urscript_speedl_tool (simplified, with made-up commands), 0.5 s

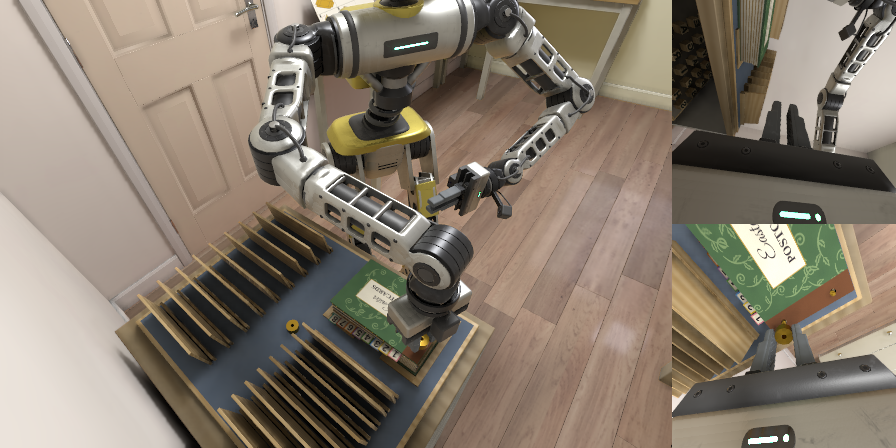R 99 541 264, 0 100 0, 88 0 48, 23. L 171 519 554, -87 -2 -48, 5 -100 -5, 10. Base. Camera 642, -5 71 70, 100 7 0

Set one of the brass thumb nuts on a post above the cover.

right: speedl(in_tool([0.005, 0.001, 0.038, 0.00, 0.00, 0.00]), a=5)
right: rq_move(255)
left: speedl(in_tool([0.000, 0.000, 0.000, 0.00, 0.00, 0.00]), a=5)
left: rq_move(232)
set_base([0.000, 0.000, 0.000])
